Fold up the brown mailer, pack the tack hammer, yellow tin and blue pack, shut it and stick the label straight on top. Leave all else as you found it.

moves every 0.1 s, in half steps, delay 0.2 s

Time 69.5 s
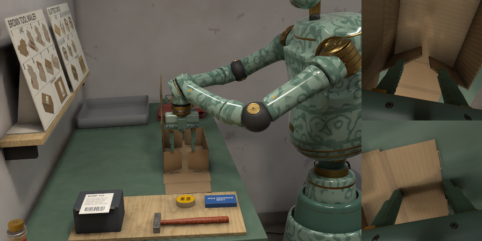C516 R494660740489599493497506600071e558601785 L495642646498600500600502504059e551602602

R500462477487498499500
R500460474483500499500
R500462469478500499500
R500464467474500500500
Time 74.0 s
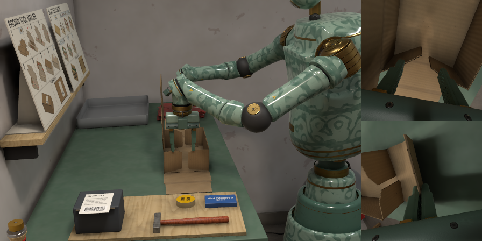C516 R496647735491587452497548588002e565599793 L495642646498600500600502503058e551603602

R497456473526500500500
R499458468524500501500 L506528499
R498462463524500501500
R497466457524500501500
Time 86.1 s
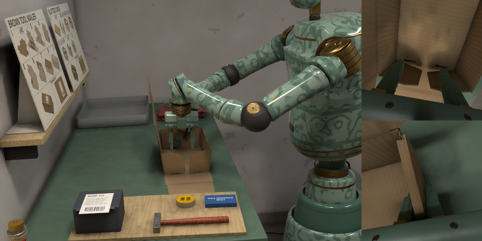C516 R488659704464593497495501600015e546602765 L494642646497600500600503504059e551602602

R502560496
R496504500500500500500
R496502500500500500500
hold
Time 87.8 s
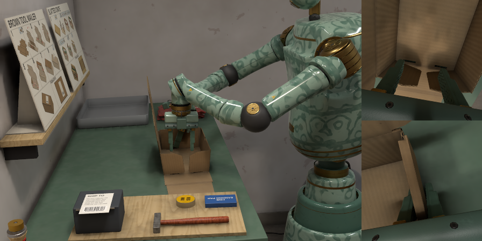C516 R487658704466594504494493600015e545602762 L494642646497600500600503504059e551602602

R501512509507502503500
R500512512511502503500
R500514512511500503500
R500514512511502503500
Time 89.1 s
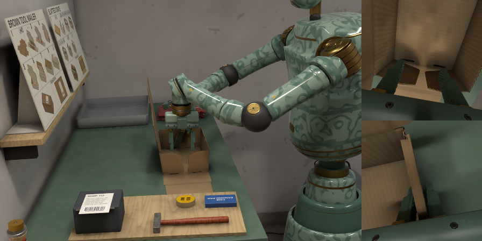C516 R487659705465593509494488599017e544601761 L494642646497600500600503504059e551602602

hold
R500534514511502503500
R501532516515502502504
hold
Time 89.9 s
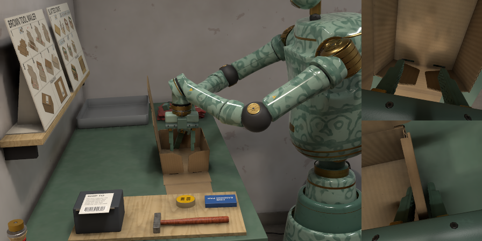C516 R487659706466593512493484599022e544601759 L494642646497600500600503504059e551602602

R500538507
hold
hold
R499530506500502504500 L500474496500494500503
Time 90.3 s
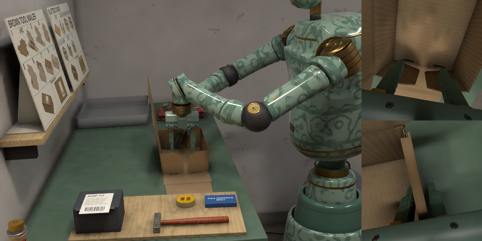C516 R487659706466593512493485599021e544602759 L494642646497600500600503504059e551602602

R499524503493502504500 L504450488500486500507
R498516501488500503500 L511456479502474499500
R500510500484500505500 L516474473503466501505
R498504501484500505500 L517484471501464502500
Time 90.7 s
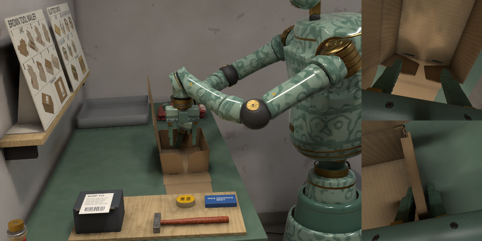C516 R487659705467594506493491599021e544602761 L495635643497600500599503515066e550598597

R500500500486498504489 L517488471503464501504
L515492472503462501500
R501504502498498504485 L514494473503462501500
L511498472504464500500
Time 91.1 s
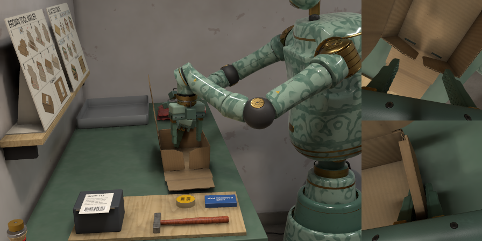C516 R487658704466594498492500600010e546602765 L499632637495600500591504542075e552595588

R499504503499500503500 L508502471504464500500e514502477
L505506474504462500500
L503510475504462500500
R499504510 L499512475504464500500
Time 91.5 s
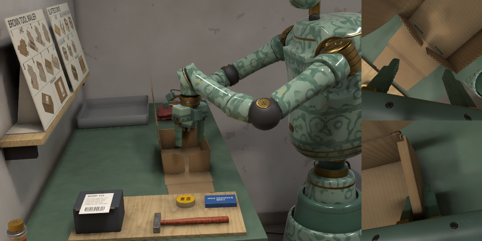C516 R487658705466594497492500600009e546602765 L501632631494600502575503566075e555595582

R498506520499502503500 L497514476504464500500
R498506527 L497514476506464501500
R497506530 L494516475506464501500
R496506528499500503500 L495518477507464500500
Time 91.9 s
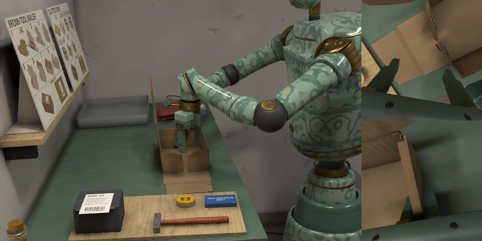C516 R487658707466594498493500600009e547602767 L500635625493600504554500584075e558596578

R497508525 L494518475506462501497
R499510517 L494518475504462500500
L494520475504464500500e515514493
L493524478507464500500
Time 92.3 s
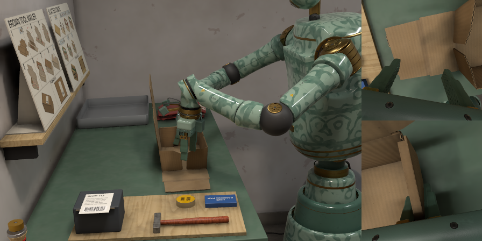C516 R487658711466594498494500600009e548602770 L499638620492600506531497595072e561597575

L493530478506464501500
L493540478506466501500
L496552482504472500497
L498562489503484501500
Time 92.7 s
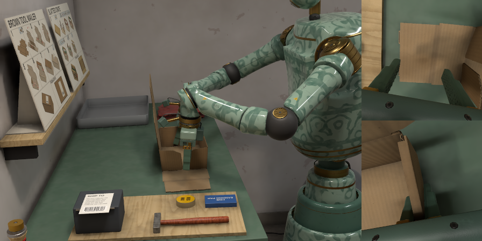C516 R487658712465594498493500600009e548601770 L497646615490599508501492600072e565601573

L498562497
L498538501
L499512503
hold
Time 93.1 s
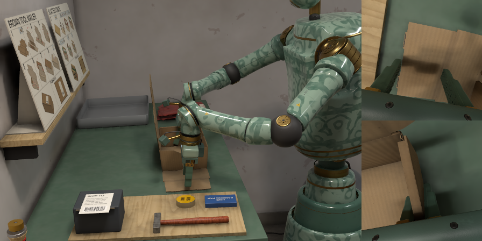C516 R486658712465594498493500600009e548601771 L497657613489599509494491599069e567605574

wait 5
L498500501
hold
hold
hold
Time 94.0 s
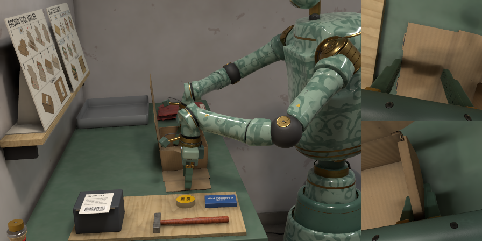C516 R486658712465593498493500600009e549602771 L497657613489599508494491599069e567606575

L500502500
L502506499
L502508499500498500500
L503510498
L503510498
L502508499
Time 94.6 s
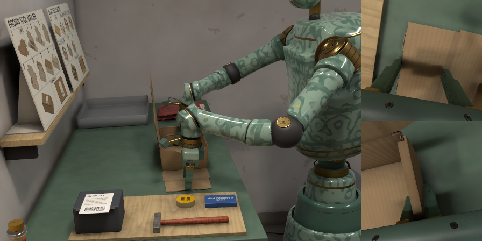C516 R486658712464593498493500600009e549602771 L497659613489599508493491599069e568607575

L500506500
L500506500
R500500500500500500500 L500500500
hold
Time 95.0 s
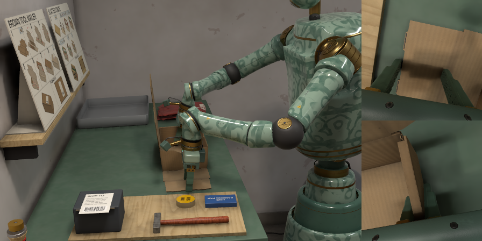C516 R486658712464593498493500600009e549602771 L498660613489599508493491599069e568607575

hold
hold
hold
hold
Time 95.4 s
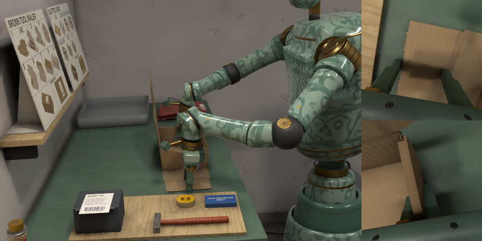C516 R486658712464593498493500600009e549602771 L498660613489599508493491599069e568607575

L501500506
L500500512
L500500512500500500500
L501500513
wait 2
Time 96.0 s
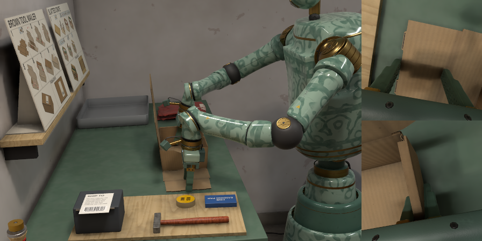C516 R486658712464593498493500600009e549602771 L498660614489599507493492599070e568607575

hold
L499498510
L500498512
hold
hold
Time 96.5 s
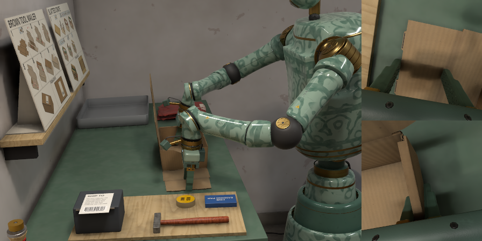C516 R486658713464593498493499600009e549601771 L498660614489599507493492599070e567607576

hold
L500500512
L500498512
L501486513
L501472513
L502464518507500500500
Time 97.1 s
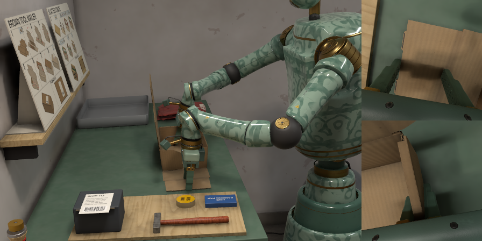C516 R486658713464593498493499600009e549601771 L498660615489599506493493599070e567607576

L499462522512500500500
L499462524517500501500
L500464526520500502500
L500464531524500501500
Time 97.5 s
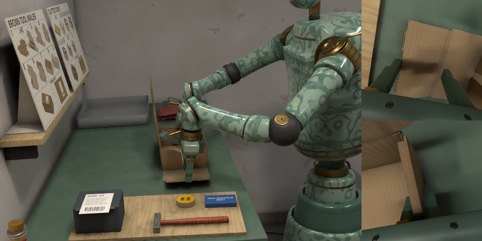C516 R486658713464593498493499600009e549601771 L497651617489599511492488599070e566604574

L500466533527502502500
L500480526520502502500
hold
hold
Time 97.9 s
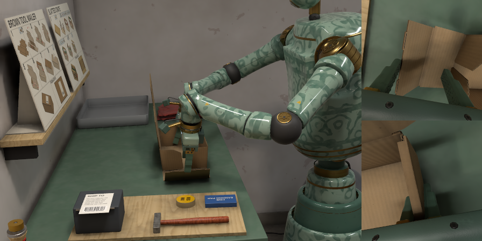C516 R486658713464593498493499600009e549601771 L497644621488596524493475597070e567603573

hold
L503510489520500502500
L503516467534500502500
L504528457537500503500
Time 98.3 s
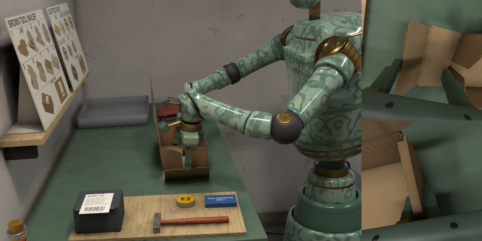C516 R486658713464593498493499600009e549601771 L497644621488596526493473596070e566603573

L504534462535500504500
L503538479528500504500
L501536494522500501500
L499518513512500500500
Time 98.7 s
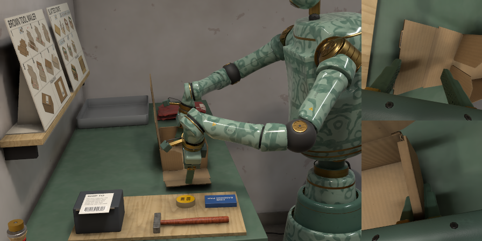C516 R486658712464593498493500600009e549602771 L498652612486585552494447585069e576608568

L499496524503498501494
L501478528496500500500
L503466527491500501494
L509468518486500500500
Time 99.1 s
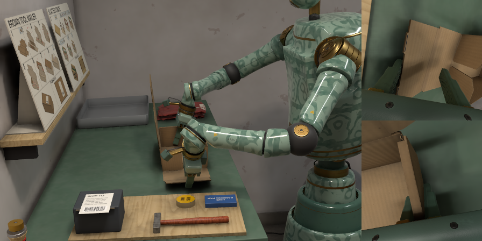C516 R486658712464593498493500600009e549602771 L498652616486582555494444583063e576610569

L516480507483500499494
L513490501487500499500
L504496500494500499494
L503498501500500500500
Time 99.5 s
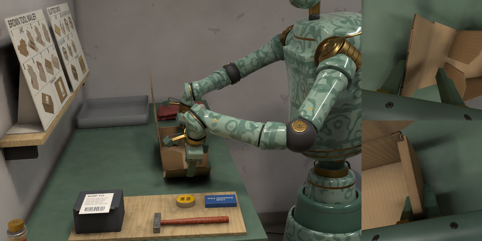C516 R486658712464593497493500600009e549602771 L500647618486588546493453588052e575607568

L501500502502500499494
hold
L500498500500500500494
hold
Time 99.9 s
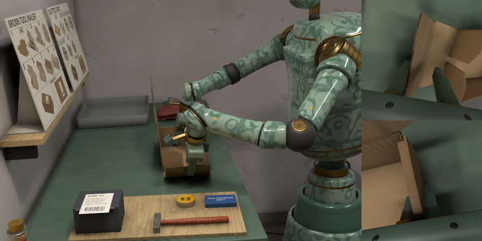C516 R486658712464593498493500600009e549602771 L500647618486588546493453588040e575607568

L503500501500500500494
L501500502
L501500502500500500494
hold
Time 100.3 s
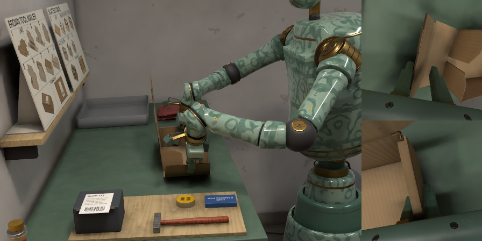C516 R486658712464593498493500600009e549602771 L500647618486588546493453588028e575607568

L500500500500500500494
L500498500
L501498502500502500494
hold
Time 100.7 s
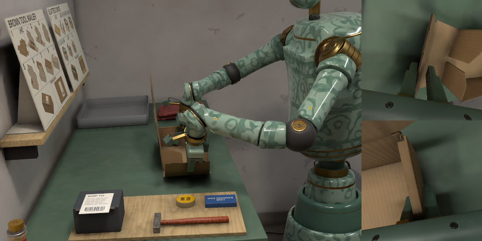C516 R486658712464593498493500600009e549602771 L500647618486588546493453588016e575607568

L500500500500500500497
hold
L502500499500500500497
hold
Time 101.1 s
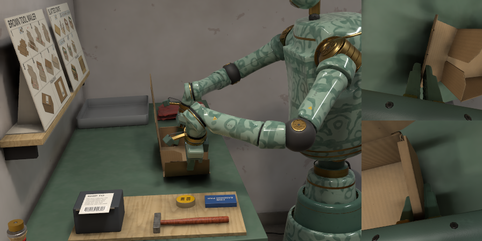C516 R486658712464593497493500600009e549602771 L500647618487588546493453588006e575607568

L502498496498500501500
hold
hold
L500500496
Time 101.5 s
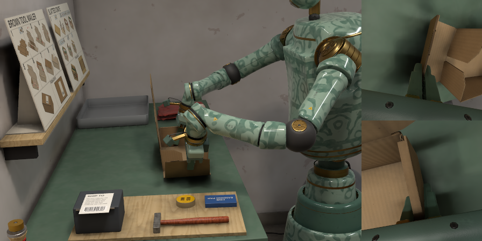C516 R486658711464593497493501600009e549602771 L500647619487587547493452587002e575607568

hold
L501496497496500500490
L500478504488500500500
L500460514479500501500
L499454522477500500500e465476512
L499454529478500499500
